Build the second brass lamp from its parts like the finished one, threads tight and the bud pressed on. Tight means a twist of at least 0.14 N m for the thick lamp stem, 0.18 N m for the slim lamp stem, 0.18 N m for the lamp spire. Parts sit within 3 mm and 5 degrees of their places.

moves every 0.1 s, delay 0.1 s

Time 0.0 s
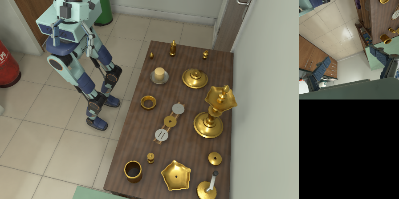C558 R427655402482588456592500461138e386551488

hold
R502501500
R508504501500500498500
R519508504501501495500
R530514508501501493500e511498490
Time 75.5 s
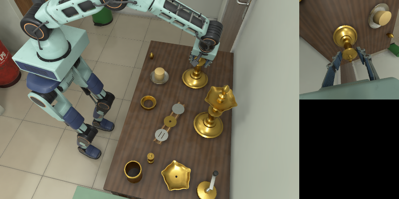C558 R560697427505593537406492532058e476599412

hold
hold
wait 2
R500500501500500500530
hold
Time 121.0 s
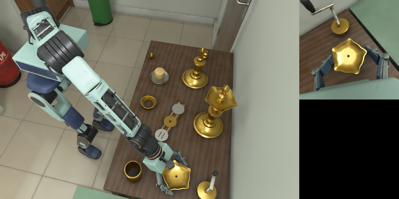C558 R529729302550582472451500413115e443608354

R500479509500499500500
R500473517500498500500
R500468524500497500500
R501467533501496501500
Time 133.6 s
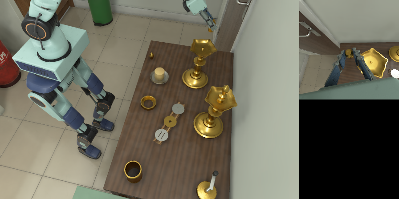C558 R568660446562579503504500400028e448565422

R484507466500503500500
R487509472
R491509480
R494506488500501500500
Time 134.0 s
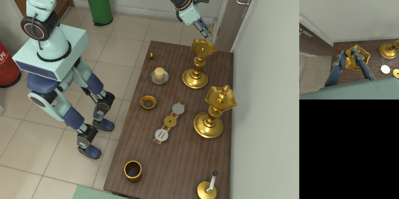C558 R561663432562579501501500400028e444563418

R497502495499501500500
R499500498
R500500500
hold
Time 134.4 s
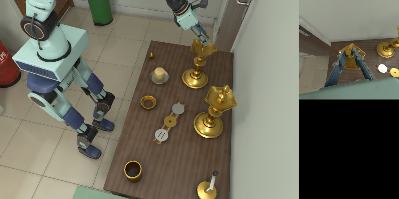C558 R560664430562579500500500400028e443563418

hold
R499501500
R498503500
R499505501
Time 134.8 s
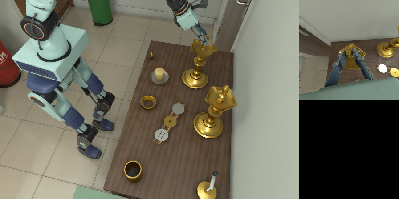C558 R560665430562579500500500400028e443563419

R500505501
R500505500
R499505499
R499505500
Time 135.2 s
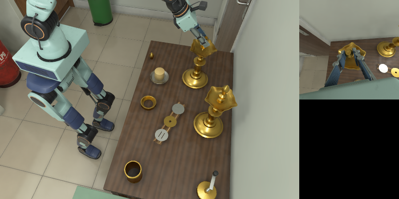C558 R560667430562579500500500400028e444563419

R500504500
R500504500
R500504500
R499504500
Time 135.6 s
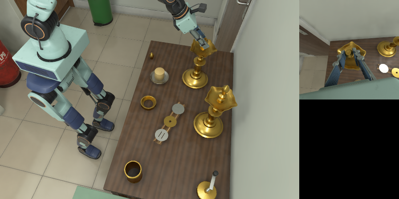C558 R560670430562579500500500400028e446564420

R499504500
R500505500
R500506500
R500500500
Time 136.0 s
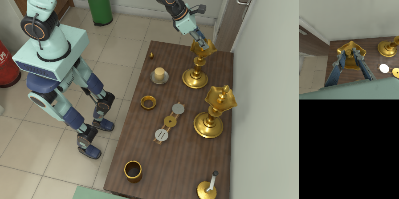C558 R560670430562578500500500400028e446564420

hold
hold
hold
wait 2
R500500500500500500516
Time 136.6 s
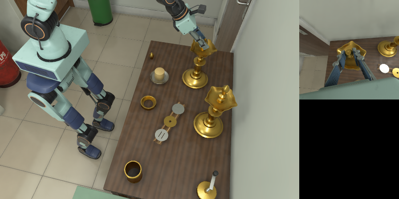C558 R560670430562579500500500400028e446564420

hold
hold
R500500500
R500501500499499502500
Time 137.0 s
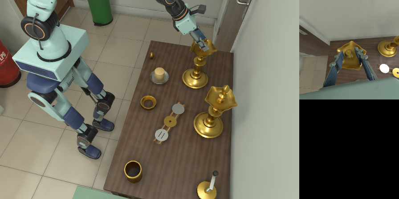C558 R560670430562578500500500400044e446564420

R501501500496494505500
R502500500492488510500
R502499499487479516500
R502500500485471520500
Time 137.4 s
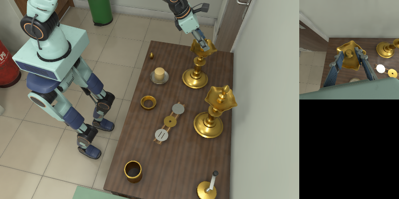C558 R560670430555583500510493401044e448566415

R503500500486466523500
R503501500488463525500
R502501500491464524500
R501502500495469520500
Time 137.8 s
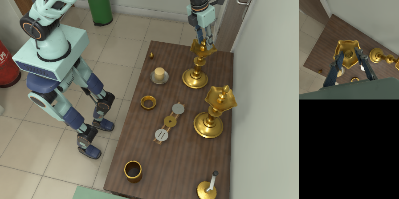C558 R561670431519598501566487426044e467586408

R501502500498477514500
R501502501499487508477
R500501500499498503500
R500500500499511501500
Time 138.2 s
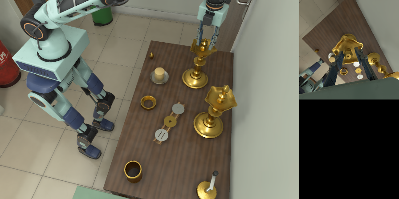C558 R562670431501600501586500448044e475597412

R500500500500530500500
R502500500500544500500
R502500500500548500500
R502500500500550500500
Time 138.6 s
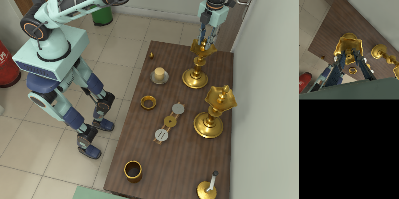C558 R561670431499600500559500419028e475597414

R502500500500550500500
R502500500500550500500
R502500500500549499500
R502500500500550499500
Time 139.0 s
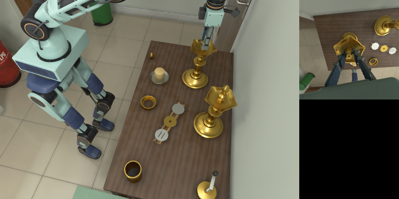C558 R561670431499600500488500401028e475596417

R502500501501551499500
R502500501501549499500e499498502
R502500501501550500500
R502500501501550499500
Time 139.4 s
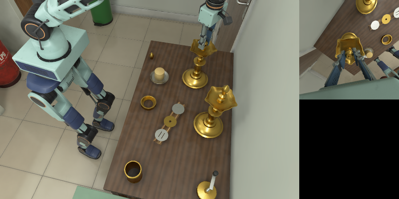C558 R561670431499600500418499443028e475595420

R502500501500550499500
R502500501500549500500
R502500501500549499500
R502500501500550499500
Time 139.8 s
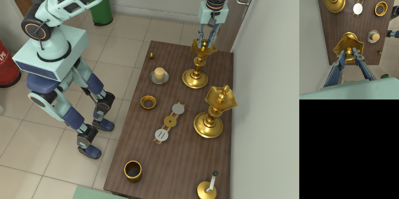C558 R561670430499600500401499514028e474594423

R503500501501550500500
R503500501501549499500
R503500502500549499500
R503500501500543500500
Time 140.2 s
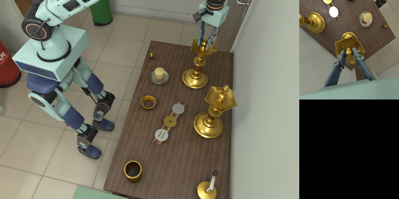C558 R561670430499600500430500571028e474594425

R503500501500524500500
hold
hold
R501501500500500500500
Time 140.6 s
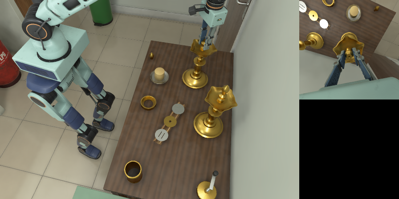C558 R561670431499600500462500593028e474594427

hold
hold
hold
R500500500
hold
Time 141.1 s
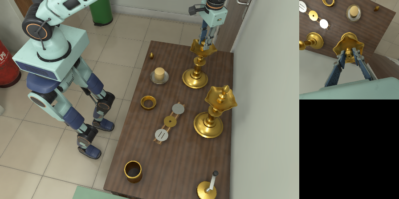C558 R561670431499600500462500593028e474594427

hold
hold
hold
R502500501500478499516
R503500501500456499500
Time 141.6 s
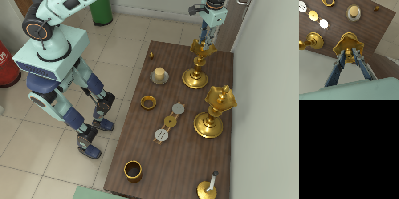C558 R561670431500600500450500587030e474594426

R502500501500448500500
R501501500500448500500
R500500499500447500500
R500500499500448500500
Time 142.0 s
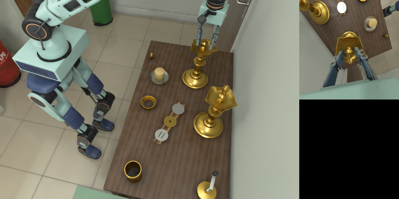C558 R562670431500600500406500534044e474595424

R500500500500447499500
R500500500500448499500
R499499500499448500500
R500500500499447500500
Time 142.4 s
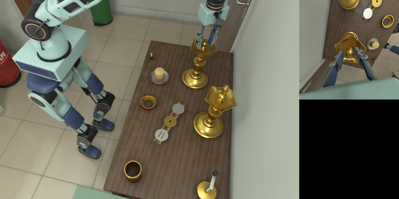C558 R561670431500600500410500456044e474594421

R500501500500447500500e501503490
R500501499500448500500
R500500499499448500500
R500499501499448500500
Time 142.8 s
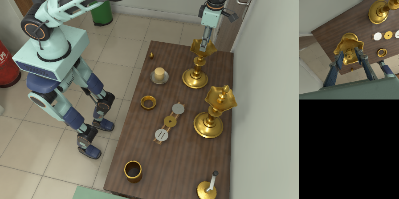C558 R561670431500600500481500402044e475596418

R500500500500447500500
R500500499500447500500
R500500500500447499500
R500500500499447499500
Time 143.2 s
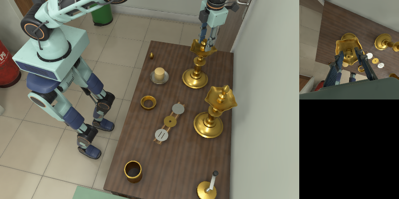C558 R561670431500600500557500418044e475597415

R500500500499447500500
R500500501500447500500e502507492
R500500500500448500500
R500500499499447499500
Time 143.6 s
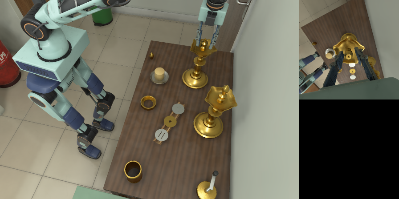C558 R561670431500600500599500486044e475599412

R500500500499448499500
R500500500500448500500
R500500500500447500500
R500500500499449500500
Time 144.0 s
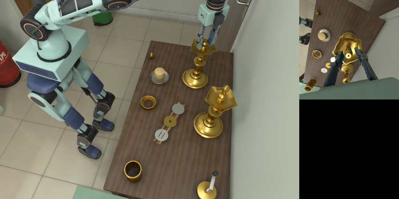C558 R561670431500600500585500553044e476600411

R500500500499457500500
R500501500500470500477
R499500499
R498500499500503500500
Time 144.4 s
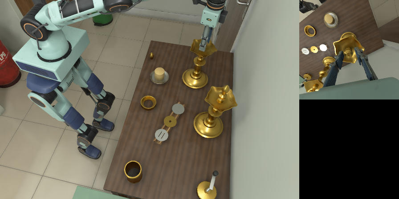C558 R561670431499600500543500590037e476601409

R499500500500524500500
R499500500500542500500e499497499
R499500500501549500500
R500500500501550500500
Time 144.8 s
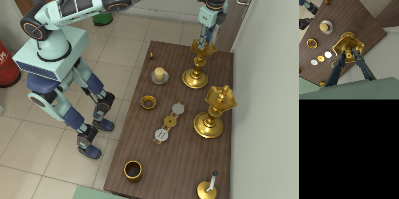C558 R561670431500600500583500556028e475599409

R500500501500552500500
R500500501500551500500
R500500501501550500500
R501500501501551500500
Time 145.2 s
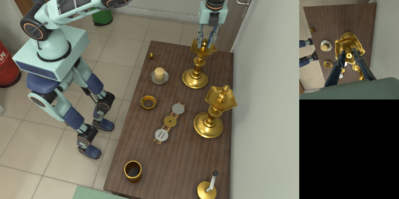C558 R561670430500600500598500482028e475597412

R501500501501551500500
R501500501501550500500
R501500501501550500500
R502500501501551500500
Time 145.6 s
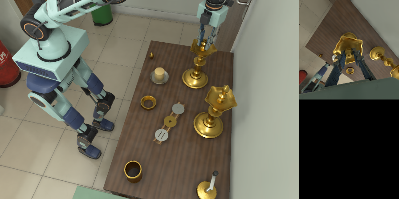C558 R560670431500600500557499418028e474595415

R502500501501551501500
R502500500501551500500e501501503
R502500500501550500500
R502500500501550500500
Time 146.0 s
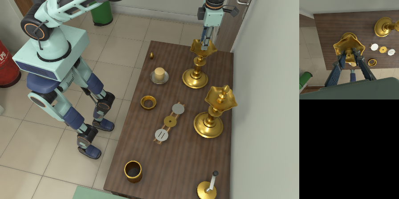C558 R560670431500600499492499400028e474595417

R502501500501550499500
R502501499501550499500
R502501499501551499500
R502501499501550499500
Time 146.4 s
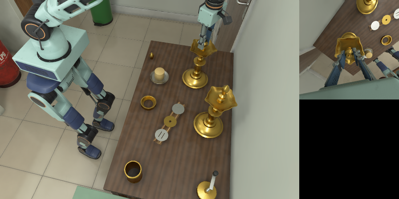C558 R561670431499600499425499434028e474595420

R502501499501551499500
R501501499501551499500
R501501499501551499500
R501501499500551500500
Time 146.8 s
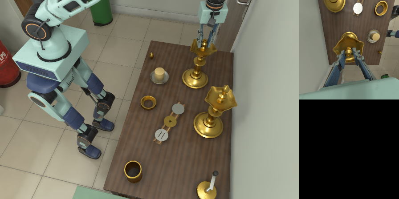C558 R561670431500600500400500505028e474594423

R500501499500551500500
R500501499500550500500
R500501499500551500500
R499501499500548500500
